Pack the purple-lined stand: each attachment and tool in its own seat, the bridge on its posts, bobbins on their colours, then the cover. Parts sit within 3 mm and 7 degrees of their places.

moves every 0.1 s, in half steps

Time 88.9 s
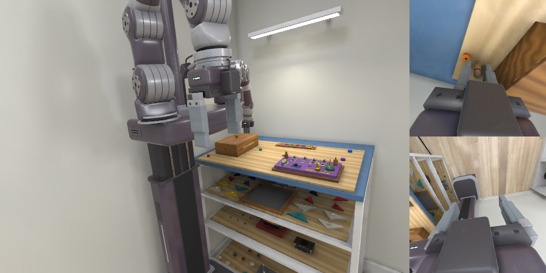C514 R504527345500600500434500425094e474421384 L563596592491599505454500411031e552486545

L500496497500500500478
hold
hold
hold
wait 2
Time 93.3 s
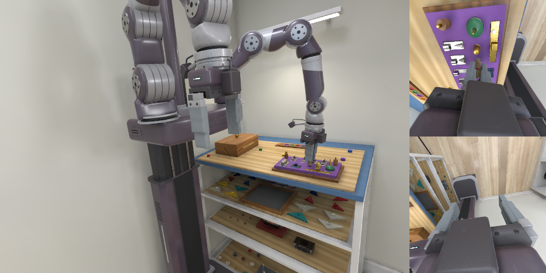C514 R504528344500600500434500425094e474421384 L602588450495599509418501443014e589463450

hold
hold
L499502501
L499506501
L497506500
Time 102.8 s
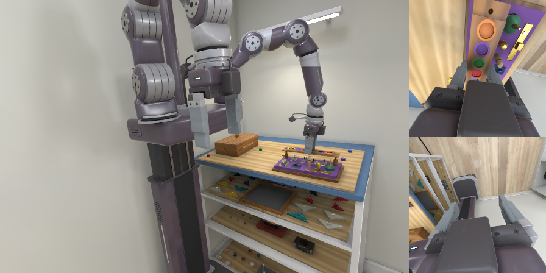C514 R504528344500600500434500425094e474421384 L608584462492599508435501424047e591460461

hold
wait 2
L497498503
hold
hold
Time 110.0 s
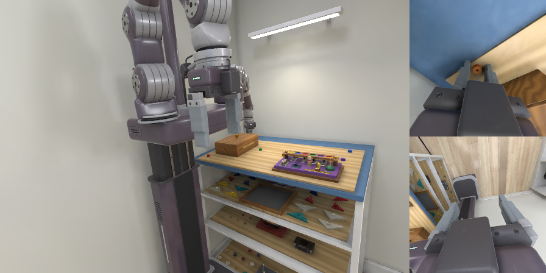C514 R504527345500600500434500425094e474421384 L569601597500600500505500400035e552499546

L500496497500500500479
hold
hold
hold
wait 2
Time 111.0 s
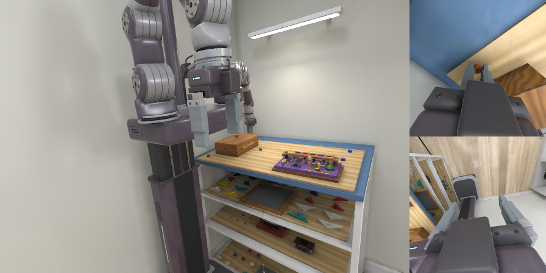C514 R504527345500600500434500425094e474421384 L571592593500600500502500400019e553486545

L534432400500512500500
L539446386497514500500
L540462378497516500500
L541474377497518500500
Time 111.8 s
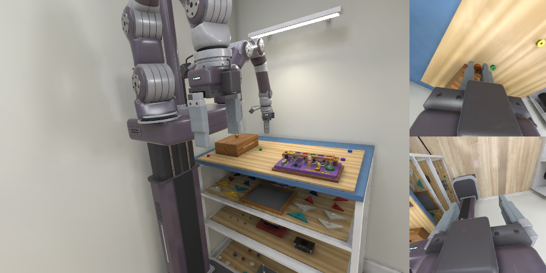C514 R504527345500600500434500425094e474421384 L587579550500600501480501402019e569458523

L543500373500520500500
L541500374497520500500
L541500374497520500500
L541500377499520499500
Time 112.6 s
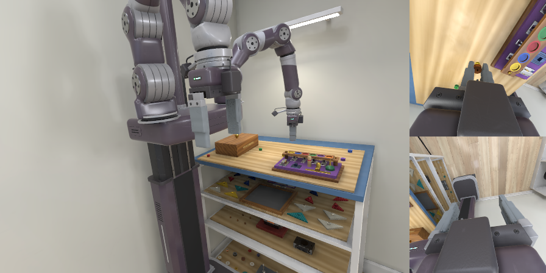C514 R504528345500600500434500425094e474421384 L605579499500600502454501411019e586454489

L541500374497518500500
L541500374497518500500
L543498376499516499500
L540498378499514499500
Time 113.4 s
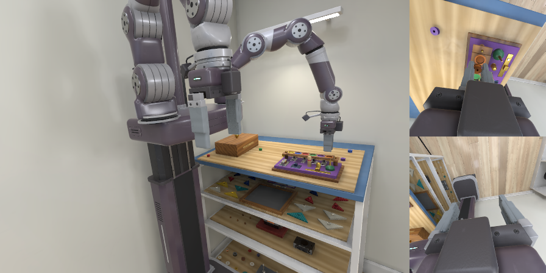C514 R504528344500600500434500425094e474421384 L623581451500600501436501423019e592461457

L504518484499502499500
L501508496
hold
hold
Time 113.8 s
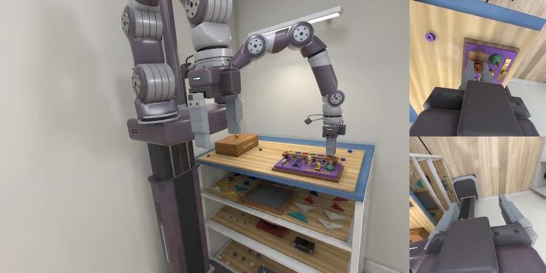C514 R504528345500600500434500425094e474421384 L624584449500600501435501424019e593463455

hold
hold
L496498502
L494498503
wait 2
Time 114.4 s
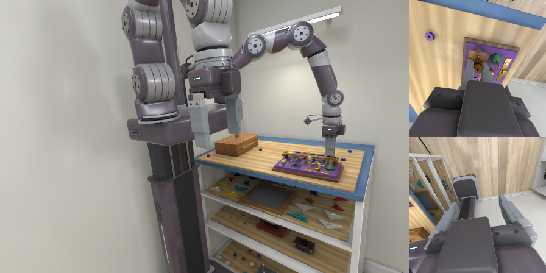C514 R504528345500600500434500425094e474421384 L623584449500600501435501424019e592463455

hold
L500502503
L499506504
L497508503
L497506503
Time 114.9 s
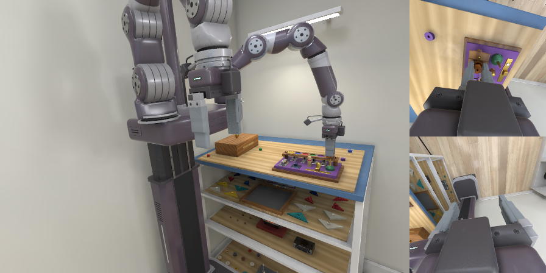C514 R504528344500600500434500425094e474421384 L623585450500600501435501424019e593464456

L499504501
L499502501500498500500
L497502500
L497500500500500500500
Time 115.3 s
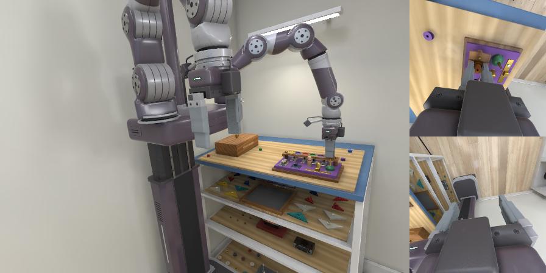C514 R504528345500600500434500425094e474421384 L623586450500600501436501423019e593465456

hold
hold
hold
L500500500500500500510
L500500500500500500509
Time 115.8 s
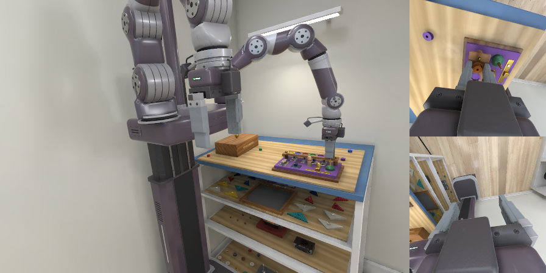C514 R504528345500600500434500425094e474421384 L623586450500600501435501424029e593465456

L497500500
hold
L499494501
L503476506500506500500
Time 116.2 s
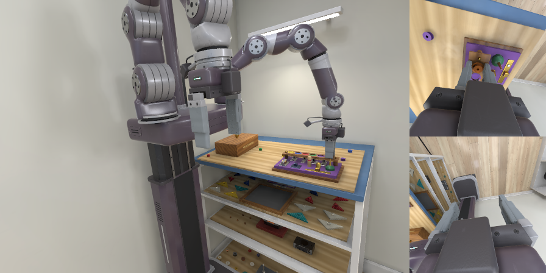C514 R504528345500600500434500425094e474421384 L623586450500600501435501424028e593465456

L512458514501514499500
L542460537505538494500
L571472561510562490522
L587488574512578490500
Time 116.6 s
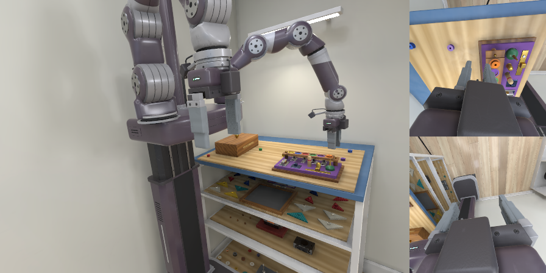C514 R504528344500600500434500425094e474421384 L634579459505600504414507449046e593462460

L589496575515582490500
L586498572520584491500
L583496569522586491500
L577496567524584492500
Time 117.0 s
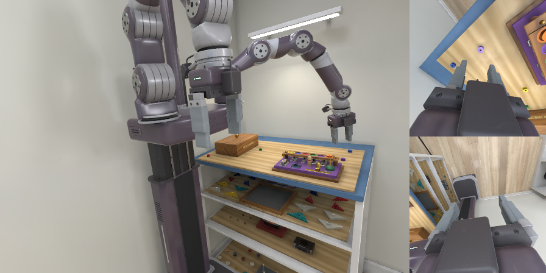C514 R504528345500600500434500425094e474421384 L652579474515598511401514509050e598468468

L577498567525584494500
L581504568530582495500
L583512569531580496500
L577526564530574498500
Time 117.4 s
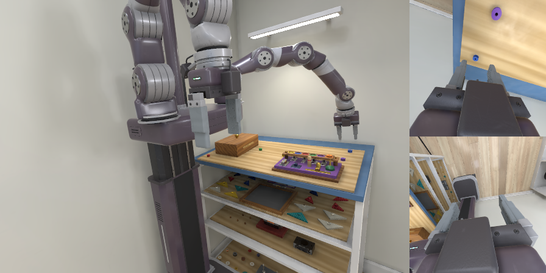C514 R504528345500600500434500425094e474421384 L667580486524596517419510558050e601477474

L565536556524564498500
L542542537518544498500
L520540519513528498500
L507526504
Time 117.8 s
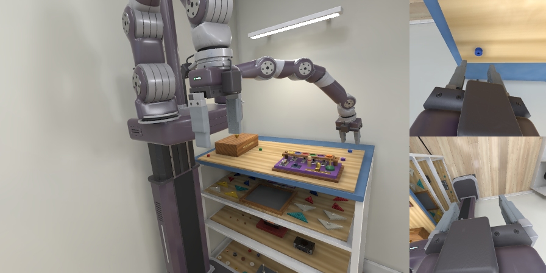C514 R504527345500600500434500425094e474421384 L676589494530593520444500583050e603492478

L501510501503504497500
hold
L497498500
hold
hold
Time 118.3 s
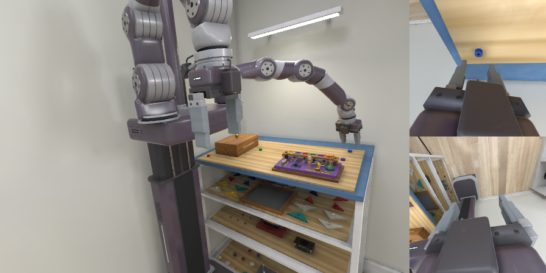C514 R504528345500600500434500425094e474421384 L677590495531593521446499584050e603494478

hold
hold
L497496497
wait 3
L497518500500500500486
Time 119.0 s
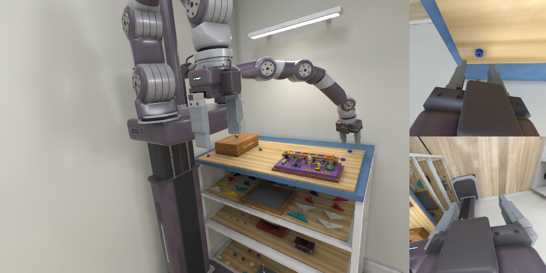C514 R504528345500600500434500425094e474421384 L677590494531593521446499584050e603494477

L497536500
L497542500
L500534500499500499500
L497520500
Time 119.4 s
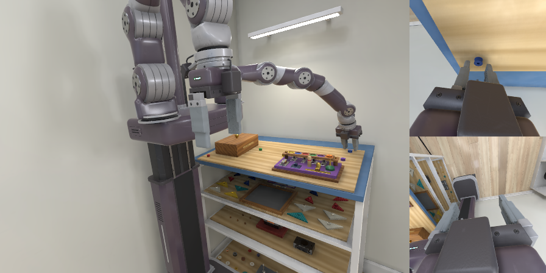C514 R504528345500600500434500425094e474421384 L677598494531593520446500584036e603503477

hold
hold
L497496500500500500478
hold
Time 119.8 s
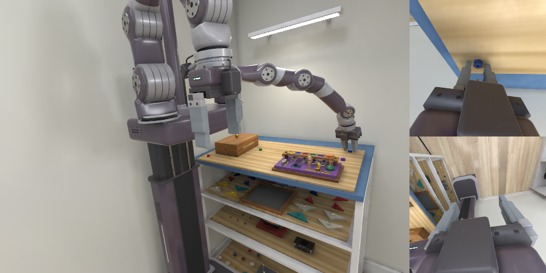C514 R504528345500600500434500425094e474421384 L677599494531593520446500584019e603504478

L497498500
hold
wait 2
L490474496497492500500
L479448494494480503500
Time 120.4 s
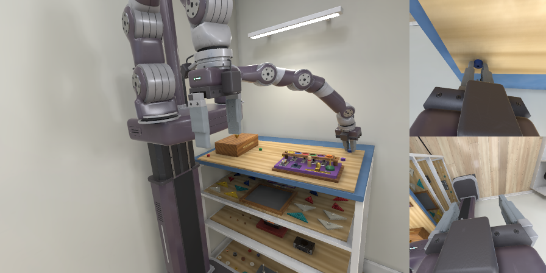C514 R504528345500600500434500425094e474421384 L676598494531593520444501583019e603502478

L447428486490460505500
L412428477486440509500
L386436470485424510500
L373452466486414512500
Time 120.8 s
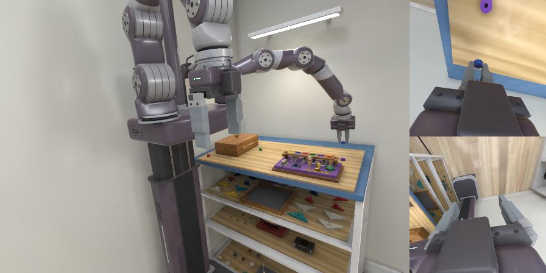C514 R504528345500600500434500425094e474421384 L665586491522595521421504561019e601479475

L369470465492410512500
L369482465496408513500
L367490463500406511500
L366496465505406510500
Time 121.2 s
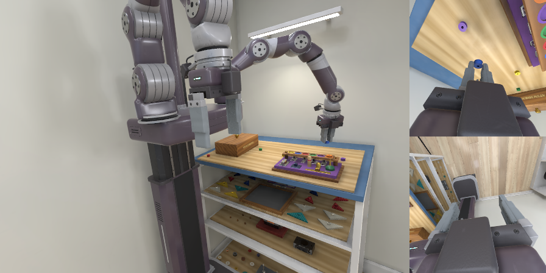C514 R504528345500600500434500425094e474421384 L635580482498597524400500493019e596466469

L364498463510408510500
L367496463513414509500
L376496466514428508500
L393498471513444507500
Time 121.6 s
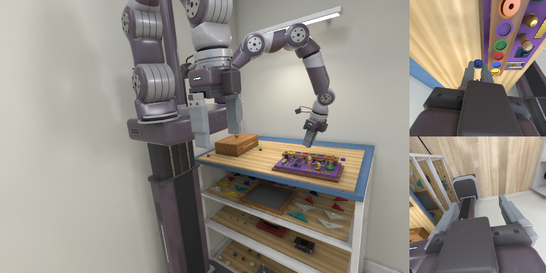C514 R504528345500600500434500425094e474421384 L609580475479594525421499438019e592462463

L421506478509460505500
L449512488504476504500
L474510495503488503500
L490504499
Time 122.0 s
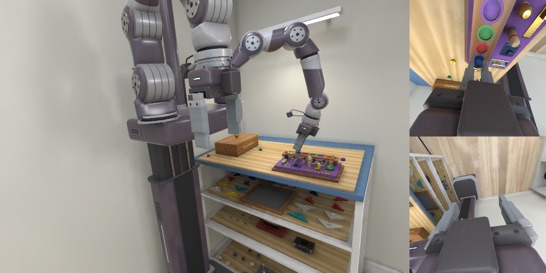C514 R504528344500600500434500425094e474421384 L598582471471593525435500424019e591463460

L497500500
hold
hold
hold
L499502501499500499500
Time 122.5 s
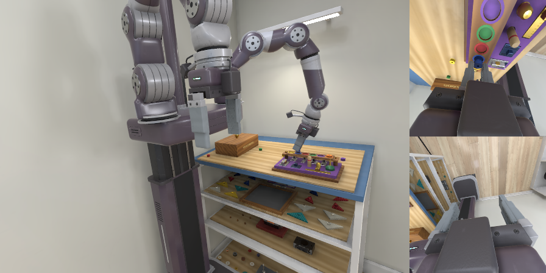C514 R504528345500600500434500425094e474421384 L598582471471592525436500424019e591463460

L497508500
L497508500
L500504500
L500504500
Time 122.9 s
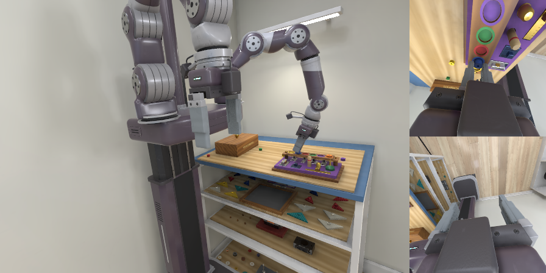C514 R504528344500600500434500425094e474421384 L598584471471593524436500424019e591464460

L497504500
hold
hold
hold
L499500501
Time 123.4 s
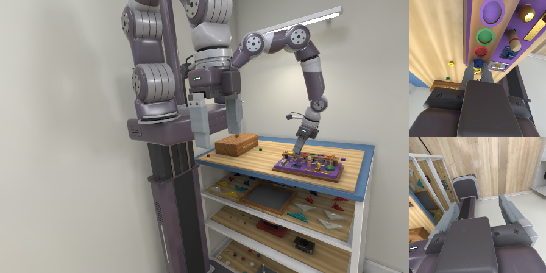C514 R504528345500600500434500425094e474421384 L598584471472593524436500424019e592465460

L499502501501500499510
L499502501501500499509
hold
L497498500
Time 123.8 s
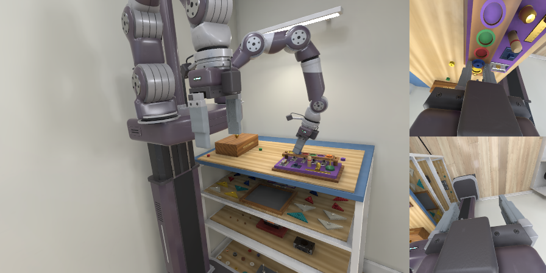C514 R504528344500600500434500425094e474421384 L598585471472593525436501424028e592465460

L500494500
L511482500497500497500
L531470499497498494500
L568476498494492489500
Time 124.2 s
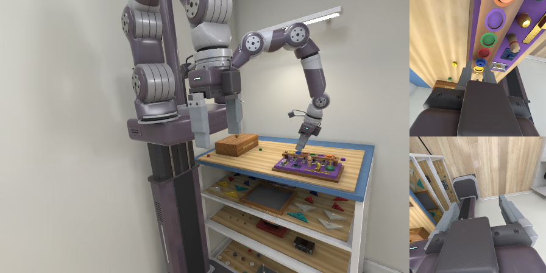C514 R504528345500600500434500425094e474421384 L601582471474594524436501423028e591463461

L602488497490488485500
L619498496487486479500
L627500496484486476522
L629504497484484476500
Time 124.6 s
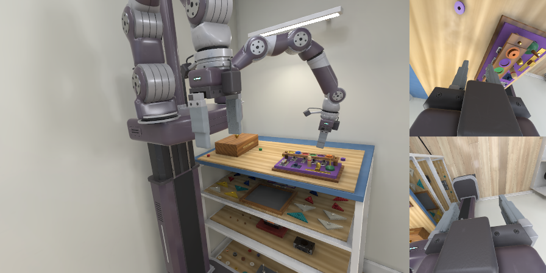C514 R504528345500600500434500425094e474421384 L628581470486598511445502416050e595466465

L626510497484484476500
L607522497487486479500
L588534497488490483500
L557540498493494488500
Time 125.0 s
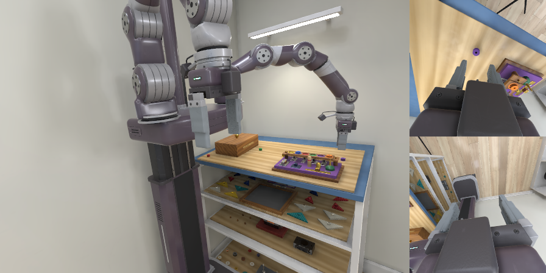C514 R504528345500600500434500425094e474421384 L649587470497600502453500412050e600478469

L528540499494496492500
L508526500
L500510500
hold
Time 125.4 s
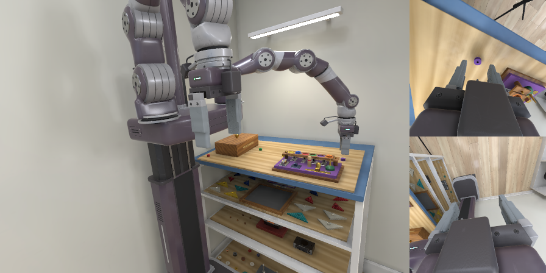C514 R504528345500600500434500425094e474421384 L652591470500600500454500411050e602485470

hold
hold
L499518499501500499486
L497538500
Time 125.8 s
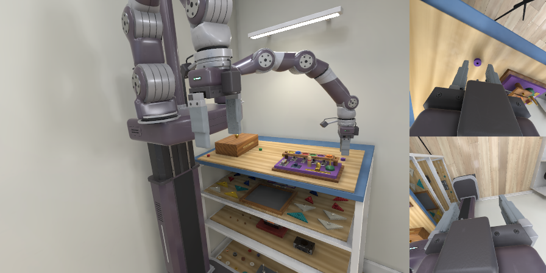C514 R504528345500600500434500425094e474421384 L652593470500600500454500411042e602486470

L497544500500500500500
L499532501
L497518500
L497504500
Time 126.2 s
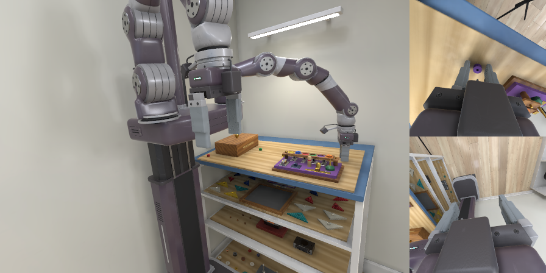C514 R504528345500600500434500425094e474421384 L652600470500600500454500411036e602493470

hold
L497498500500500500478
hold
hold
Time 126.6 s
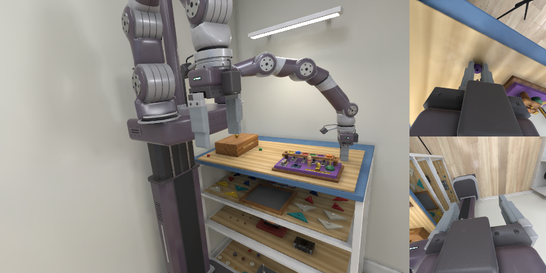C514 R504528345500600500434500425094e474421384 L652601470500600500454500411019e602494470

hold
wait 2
L491472497500502500500
L481446494500506500500
L455428480500512500500
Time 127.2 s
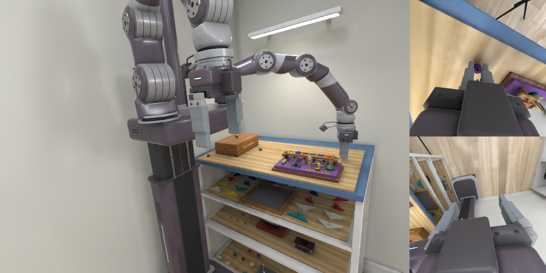C514 R504528345500600500434500425094e474421384 L651596469500600500453500412019e602487470

L424426467500516500500
L400436458500518500500
L388452453501520501500
L391472455500518503500
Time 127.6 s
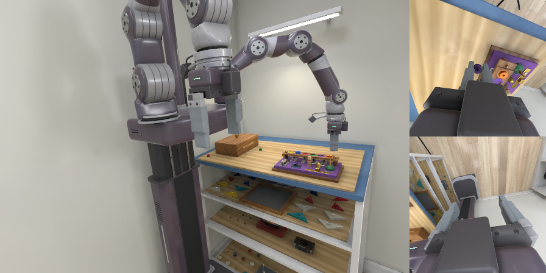C514 R504528345500600500434500425094e474421384 L633583461502600501442501419019e594466464

L407486462500516503500
L433502472499510501500
L456510483499506501500
L477510492
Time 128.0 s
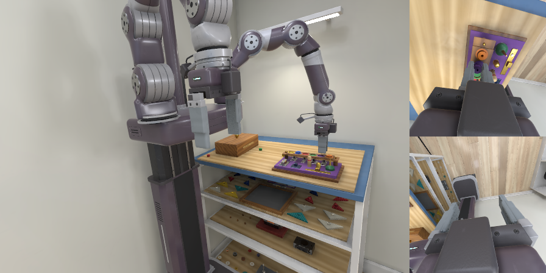C514 R504528344500600500434500425094e474421384 L618583455501600500436501424019e590461459

L493504499
hold
hold
L497498500
hold
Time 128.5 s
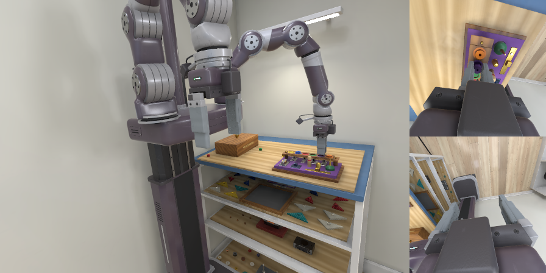C514 R504528345500600500434500425094e474421384 L617583454500600500435500424019e590461459

hold
L499504501
L499508501
L499508501
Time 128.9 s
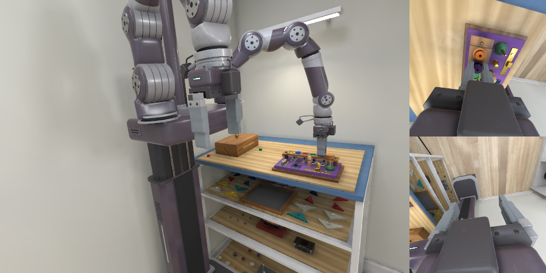C514 R504528345500600500434500425094e474421384 L617585454500600500435500424019e590462459

L499504501
L497504500
L497504500
hold
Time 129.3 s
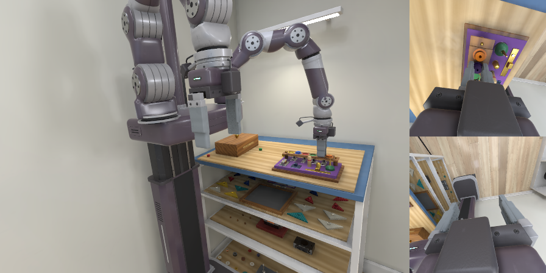C514 R504528345500600500434500425094e474421384 L617586454500600500435500424019e591463459

L499500501
hold
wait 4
L497500500500500500510
L497502500500500500509
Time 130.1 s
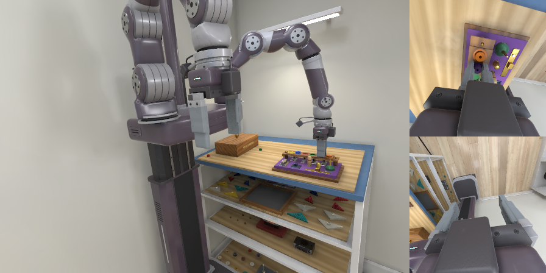C514 R504528345500600500434500425094e474421384 L617586455500600500435500424029e591464459

hold
L500498500
L499494501
L493476507501500501500
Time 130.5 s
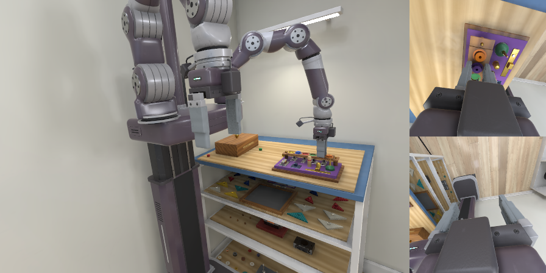C514 R504528345500600500434500425094e474421384 L617586455500600500435500424028e591464459

L482454516
L459442541503500503500
L436444566506500505522
L419458583507500507500
